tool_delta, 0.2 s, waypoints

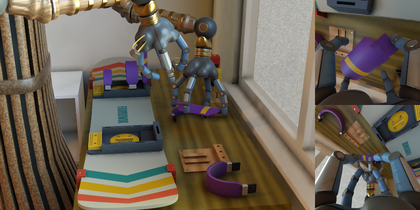R 28 428 1320, 28 92 28, -23 -22 95, 56, tips 0 -38 179, 38 0 179, 0 38 179, -38 0 179. L 140 622 1499, -10 96 -26, -87 4 50, 180, tips 0 96 178, 85 0 182, 0 -104 179, -84 0 181. Base. Camera 743, 0 38 92, 100 1 0

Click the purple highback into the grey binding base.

R475572497480501487501t500500500i500500500m500500500r500500500 L515508487504516529485t500493501i505500499m500510503r495500499 B500500500
